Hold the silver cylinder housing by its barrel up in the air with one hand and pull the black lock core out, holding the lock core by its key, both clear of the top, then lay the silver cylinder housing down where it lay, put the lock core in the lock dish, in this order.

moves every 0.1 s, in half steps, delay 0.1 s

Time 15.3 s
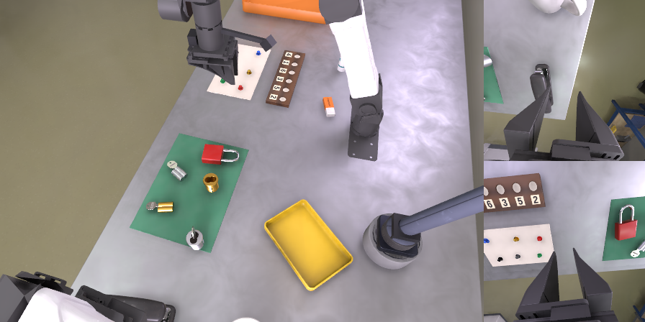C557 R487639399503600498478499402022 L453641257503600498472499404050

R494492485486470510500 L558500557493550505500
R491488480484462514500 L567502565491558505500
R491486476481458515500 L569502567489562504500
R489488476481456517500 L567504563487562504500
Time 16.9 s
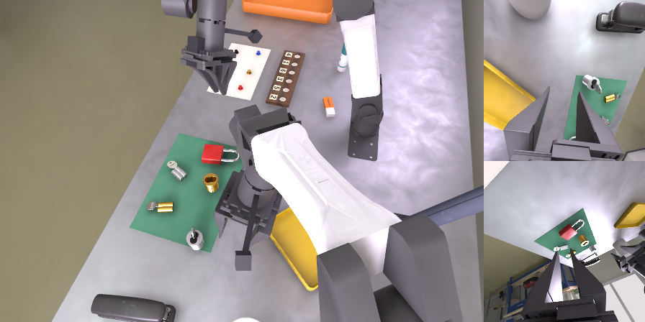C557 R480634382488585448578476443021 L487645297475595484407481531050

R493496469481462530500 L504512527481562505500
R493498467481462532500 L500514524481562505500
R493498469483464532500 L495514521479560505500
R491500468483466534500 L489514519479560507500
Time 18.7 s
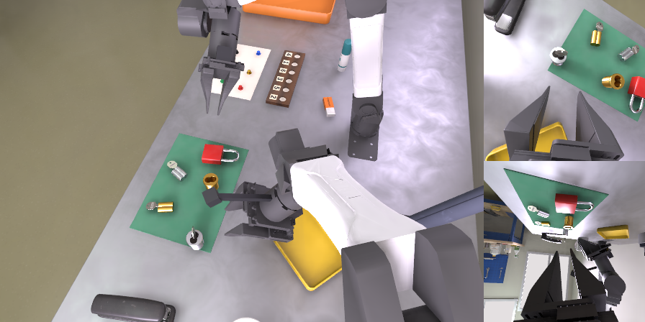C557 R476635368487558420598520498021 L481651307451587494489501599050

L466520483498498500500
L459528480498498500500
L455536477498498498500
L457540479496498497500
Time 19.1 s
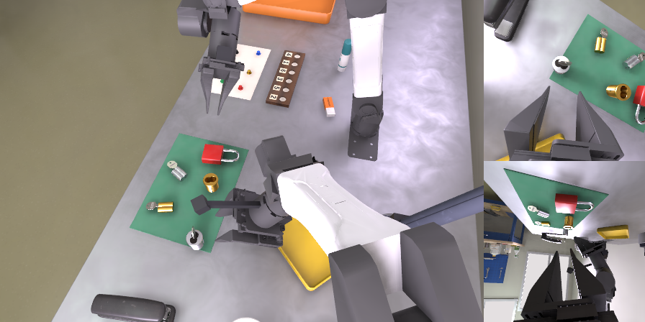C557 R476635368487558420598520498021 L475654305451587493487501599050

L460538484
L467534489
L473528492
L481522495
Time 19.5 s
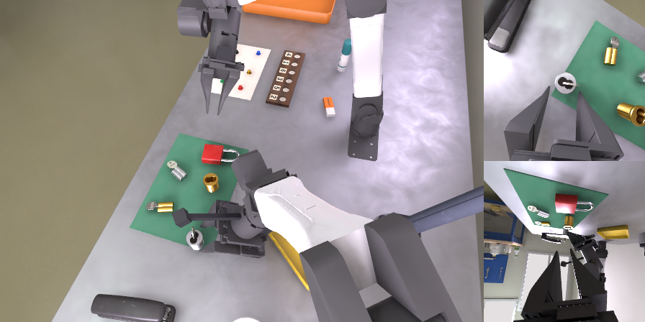C557 R476635368487558420598520498021 L467661302451587491486502599050

L486518498
hold
hold
hold
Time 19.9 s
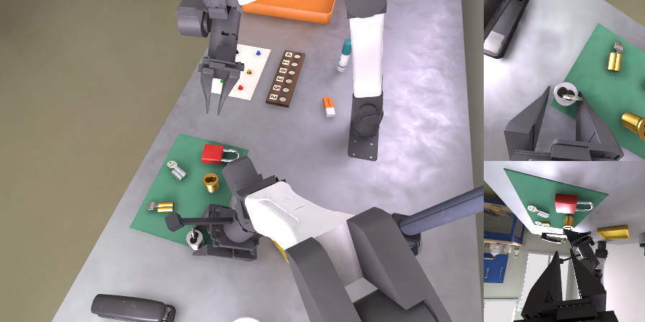C557 R476635368487558420598520498021 L464663301451587491486502599050

L500508498
L502510498
L503510496
L501510496
hold
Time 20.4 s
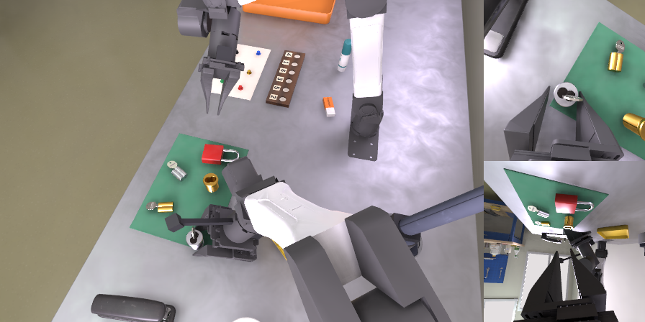C557 R476635368487558420598520498021 L464664301451587491486502599050

hold
hold
L502506498500500498460
L502506498500500498460
L502504498500500498460
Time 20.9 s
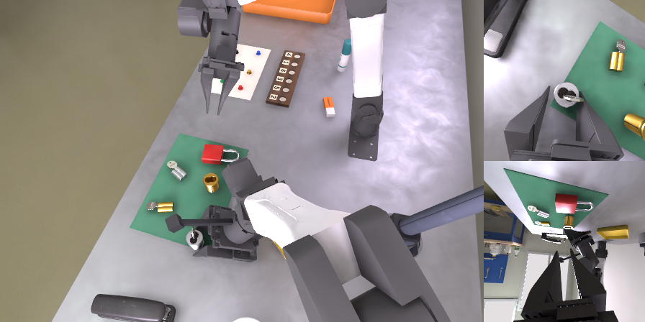C557 R476635368487558420598520498021 L464664301451587491486502599048

L500504498498500500471
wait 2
R497496493 L501500496
R495494479498498500500 L500492498
R490492458496496497500 L501476496500498500500
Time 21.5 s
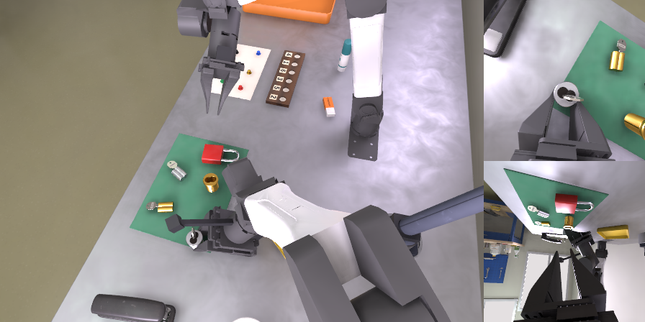C557 R476635368487558420598520498021 L465665302451587492487502599028

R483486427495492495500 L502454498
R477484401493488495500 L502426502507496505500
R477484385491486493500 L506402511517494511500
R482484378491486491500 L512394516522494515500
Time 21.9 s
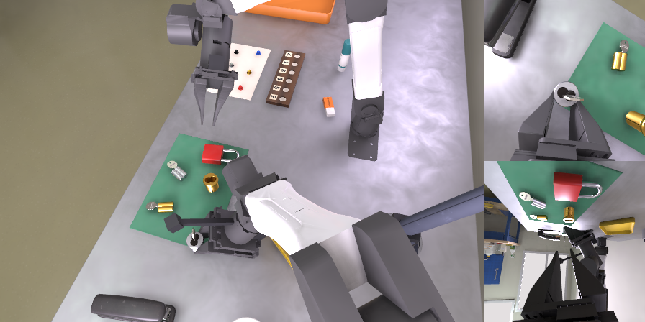C557 R474633359491557418598517501021 L466662299453588489486505599028

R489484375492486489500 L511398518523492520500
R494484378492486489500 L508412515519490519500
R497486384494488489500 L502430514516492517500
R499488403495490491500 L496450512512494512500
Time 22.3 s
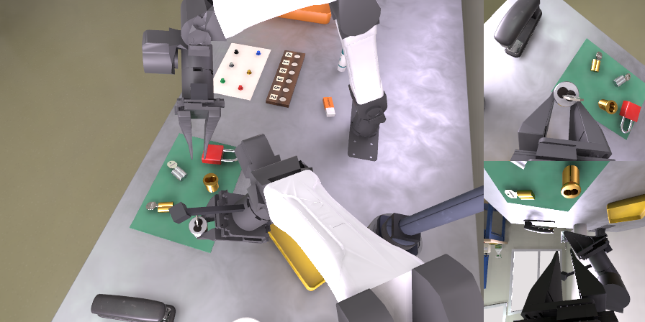C557 R471630333503552414599511510021 L469644302447585497481492598028

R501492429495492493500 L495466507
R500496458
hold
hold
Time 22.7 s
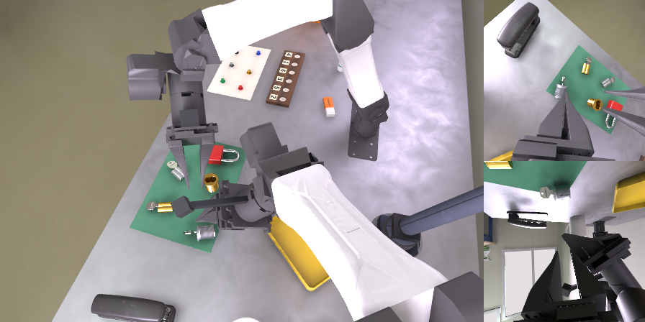C557 R472628319510549414599507515021 L470639303444583501480486597000

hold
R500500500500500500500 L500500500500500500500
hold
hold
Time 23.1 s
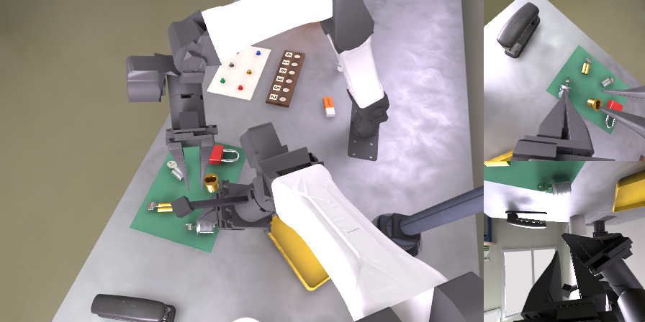C557 R472628319510549414599507515021 L469639303445583500479486597000

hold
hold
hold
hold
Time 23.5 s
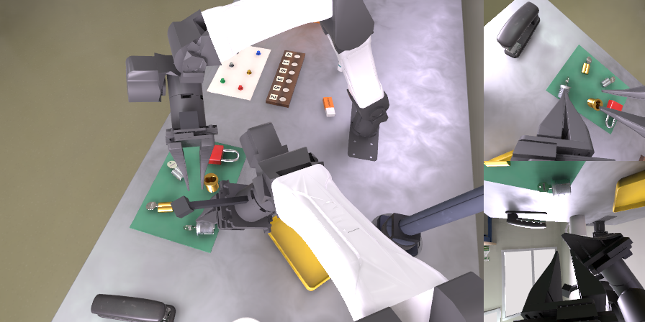C557 R472628319510549414599506515021 L470639303445583500480486597000

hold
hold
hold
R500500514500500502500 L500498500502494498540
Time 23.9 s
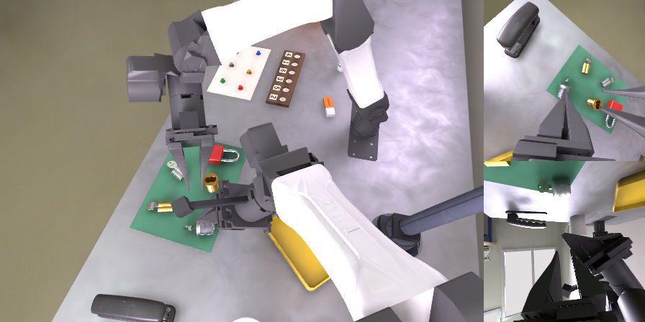C557 R472628319510549414599506515021 L470639303445583500480486597000

R501500531501502506500 L502498500507486497540
R503498559502502512500 L504500503513474494539
R503494587503504519500 L502500500520462491500
R502492609502506525500 L506502501524454487500
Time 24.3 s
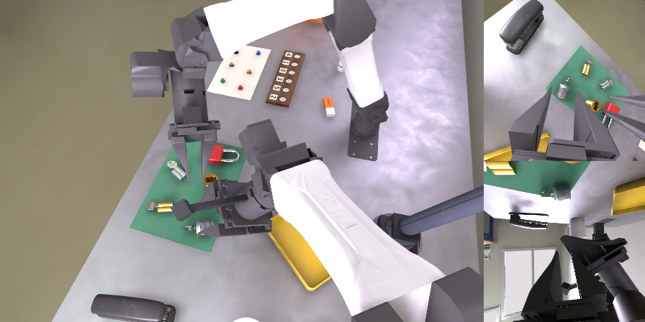C557 R472629324508550414598510515021 L470639303446584499471483594050

R507492616502506525500 L506502499526448486500
R507494612504504525500 L506502499526444486500
R507496600503504521500 L506502501524444486500
R506496578502504516500 L504504503522444487500
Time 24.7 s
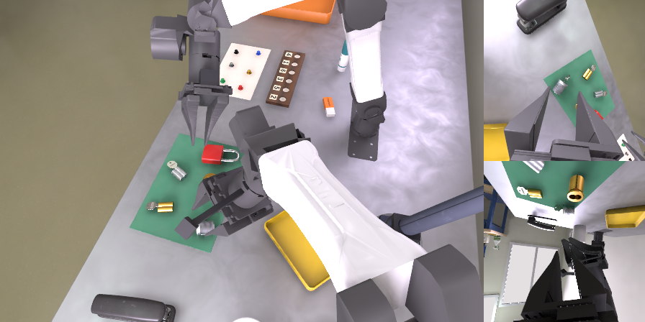C557 R472628345496552415596525512021 L471639303454589497441472575050

R506496554502502510500 L504504503522442487500
R504496529501502506500 L504506503522440487500
L503506505522440487500
R504496503 L501506504520440487500
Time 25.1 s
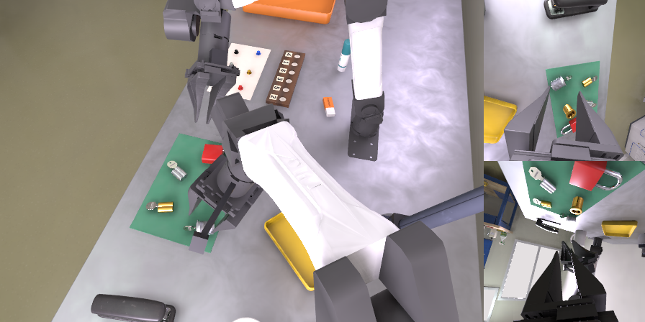C557 R472628357491553416594533510021 L472640303463593494415469543050

L499506506518440487500
L499508506516440488500
L499510506516440488500
L499510506514438488500
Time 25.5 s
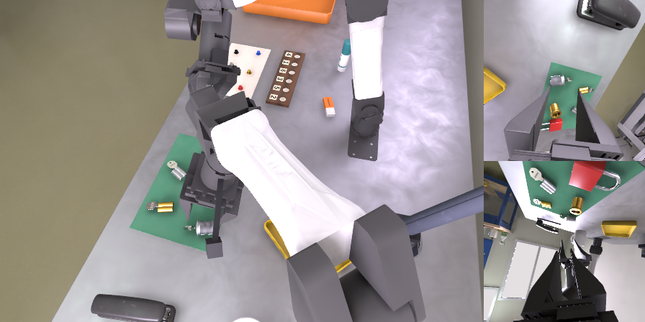C557 R472628357490553416594533510021 L472641304473596493404473503050

L499510508514438488500
L497510510512438488500
L497510510512438488500
L496512512510438489500
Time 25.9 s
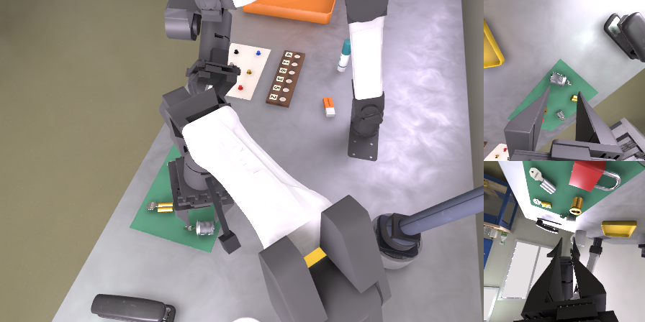C557 R472628357490553416594533510021 L472642305484598493409482462050

L496512512508438489500
L496512512508438489500
L496514512508438489500
L494514513506436489500
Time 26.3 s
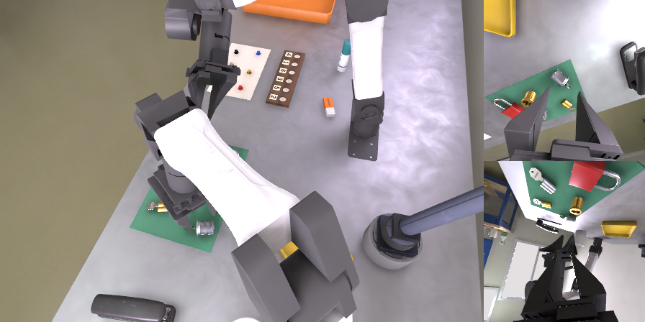C557 R472628357490553416594533510021 L472644307493600494431491428050

L492514515504438486500
L492516515504438486500
L492516513502438486500
L492516513502442488500
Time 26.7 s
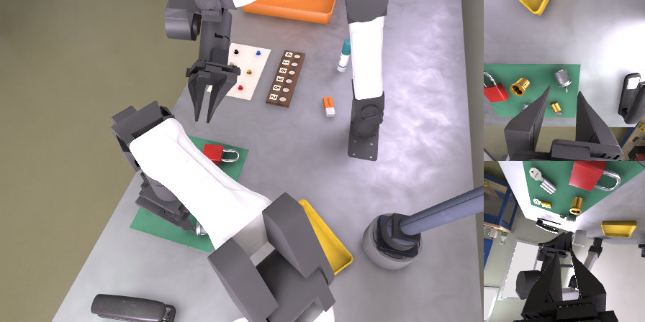C557 R472628357490553416594533510021 L471647310503600497465498406050

L492514513502448490500
L496512512501460492500
L497510508499472494500
hold
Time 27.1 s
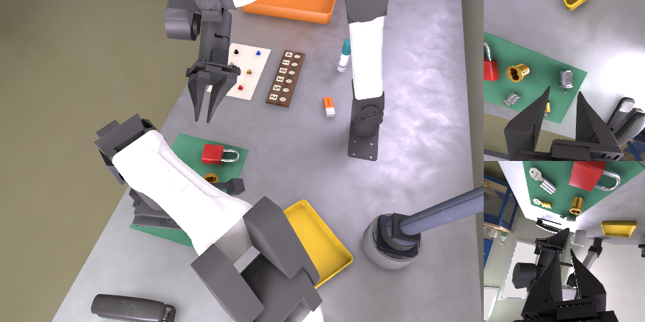C557 R472628357490553416594533510021 L469649312510599500499500400050

hold
L500504502500498498500
hold
L498504500
L496510499500496498500
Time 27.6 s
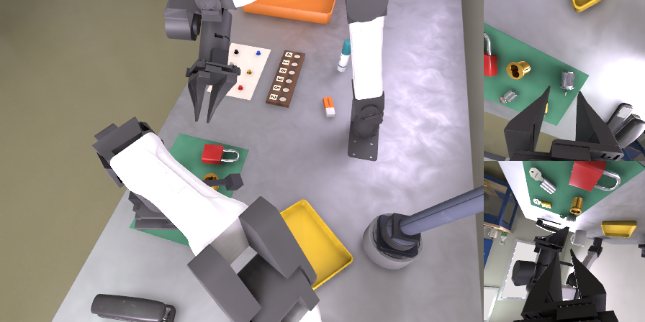C557 R472628357490553416594533510021 L469649312512599500504500400050

L496518497497492493500
L497530495496488489500
L493540493494484485500
L493546495495482481500
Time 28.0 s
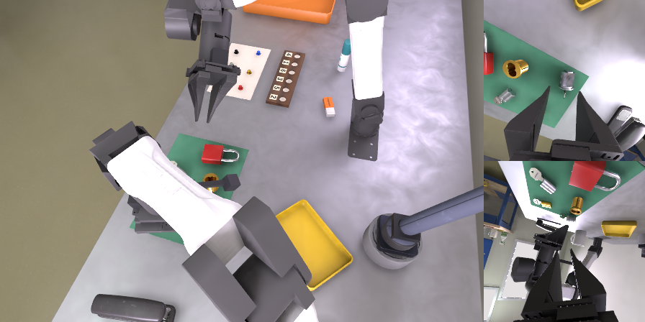C557 R472628357490553416594533510021 L469651312514599500507499400050

L492546497497484481500
L496540499498490484500
L498532502502494486500
L497522504504498488500
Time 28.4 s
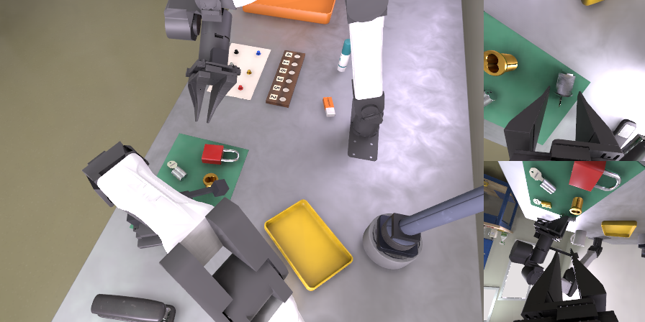C557 R472628357490553416594533510021 L468660311526596498517493402050

L498516502503498492460
L498510502501500496460
L500506500500500498460
L498504498500500498490
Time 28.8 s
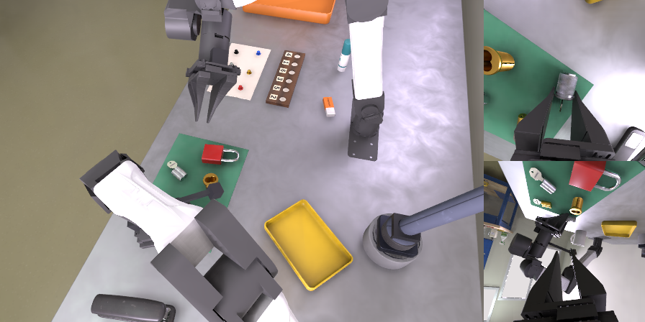C557 R472628357490553416594533510021 L468663311531595500518494402033

L500504500500500500490
L500500500499500504490
L498494498499500508500
L495482495501504518500
L494470497506510527500
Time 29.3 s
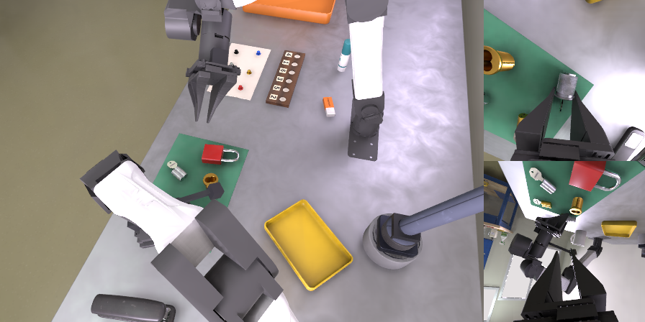C557 R472628357490553416594533510021 L468662311530595500518494402033

L492462497516518531500
L494460497526528530500
L496462497534536531500
L501466496536540532500
